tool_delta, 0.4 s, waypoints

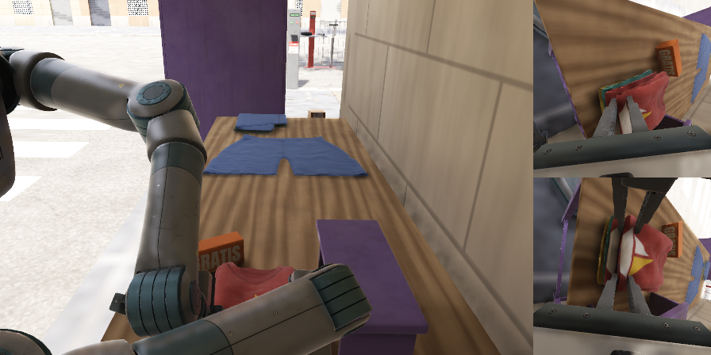R 40 516 542, -16 78 61, 0 -62 79, 24. L -81 516 540, 14 78 61, 0 -62 78, 24. Base. Camera 593, 0 38 92, 100 -1 0

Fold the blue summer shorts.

R501503494500500500515 L499503494500499500515 B500500500
